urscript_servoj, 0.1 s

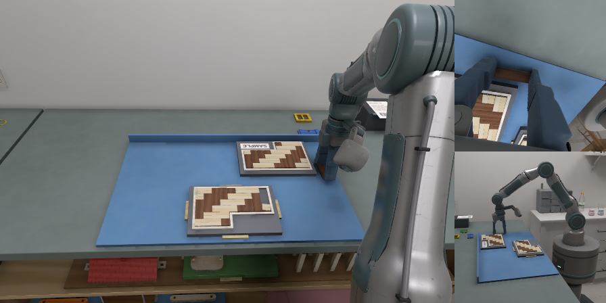R joints 27 29 99 -3 61 -104, 481 -243 26, -16 3 -99, -96 21 16, 59. Torso joints 29. Base. Camera -37 245 597, 75 -26 -61, -30 -95 4
servoj([0.4743, 0.4983, 1.7364, -0.0489, 1.0637, -1.8077])
rq_move(86)
set_torso([0.029])
set_base([0.000, 0.000, 0.0000])

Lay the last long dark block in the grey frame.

servoj([0.4732, 0.4916, 1.7303, -0.0490, 1.0779, -1.8070])
rq_move(93)
set_base([0.000, 0.000, -0.0001])
